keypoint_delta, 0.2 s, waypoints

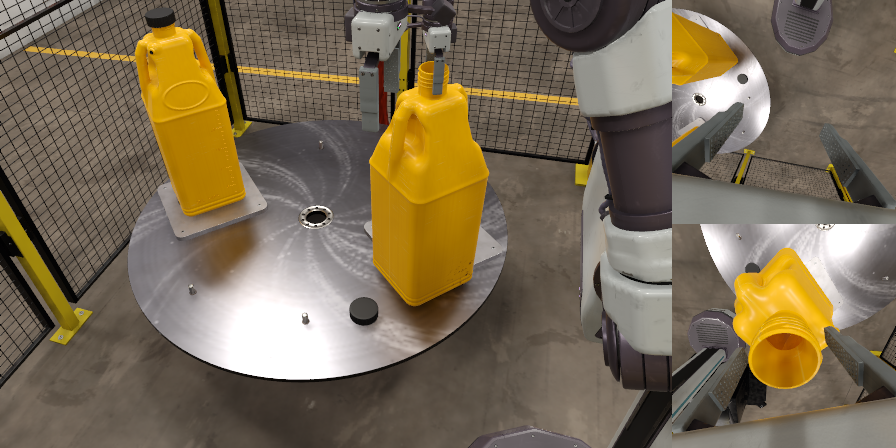R 201 634 1232, 0 100 0, -2 0 100, 104. L 41 393 700, 0 100 0, -32 0 -95, 104. Camera 1326, -4 67 75, 100 6 0

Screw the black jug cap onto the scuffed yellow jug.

R501499499499501501500500501 L500500499500499500500499500
